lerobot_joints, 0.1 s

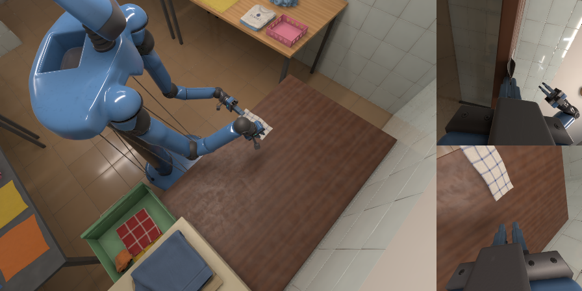R joints 0 19 114 13 -105 -104, 594 -164 196, 45 22 -86, 82 29 50, 16. L joints 8 -1 73 94 -59 -17, 537 90 10, 63 -77 -11, 7 -8 99, 2. Torso joints 646. Base. Camera 415 -693 1232, -4 43 -90, 99 -9 -8
{"right_j1.pos": -0.5, "right_j2.pos": 19.2, "right_j3.pos": 113.6, "right_j4.pos": 12.7, "right_j5.pos": -104.7, "right_j6.pos": -103.5, "right_grip.pos": 17, "left_j1.pos": 8.2, "left_j2.pos": -1.3, "left_j3.pos": 73.4, "left_j4.pos": 93.8, "left_j5.pos": -58.6, "left_j6.pos": -17.3, "left_grip.pos": 2, "t1.pos": 646.4, "forward.pos": 0.0, "left.pos": 0.0, "turn_left.pos": 0.0}

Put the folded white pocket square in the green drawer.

{"right_j1.pos": -0.2, "right_j2.pos": 19.5, "right_j3.pos": 114.4, "right_j4.pos": 12.7, "right_j5.pos": -105.6, "right_j6.pos": -103.1, "right_grip.pos": 17, "left_j1.pos": 8.1, "left_j2.pos": -2.3, "left_j3.pos": 77.3, "left_j4.pos": 90.4, "left_j5.pos": -58.0, "left_j6.pos": -13.1, "left_grip.pos": 0, "t1.pos": 646.4, "forward.pos": 0.0, "left.pos": 0.0, "turn_left.pos": 0.0}
